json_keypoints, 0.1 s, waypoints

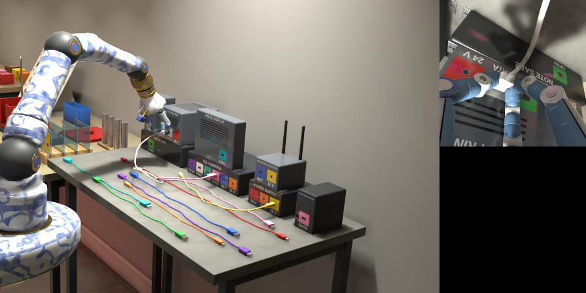R 653 271 119, 47 8 -88, -6 100 6, 7, tips 0 -24 144, 4 2 146, -5 2 147. Base. Camera -425 -1419 653, 59 75 -28, 80 -60 6
{"arm": {"points": [596.1, 261.7, 224.5, 653.3, 258.0, 118.3, 651.8, 284.8, 119.9], "thumb": [0.0, -24.5, 143.9], "index": [3.9, 2.2, 145.7], "middle": [-4.7, 2.5, 146.6]}, "base": [0.0, 0.0, 0.000]}

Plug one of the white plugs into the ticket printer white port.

{"arm": {"points": [604.2, 259.0, 222.9, 663.4, 235.5, 115.8, 659.4, 302.8, 120.1], "thumb": [0.0, 10.3, 121.9], "index": [-37.0, -21.5, 93.5], "middle": [37.1, -21.1, 92.8]}, "base": [0.2, 0.0, -0.001]}
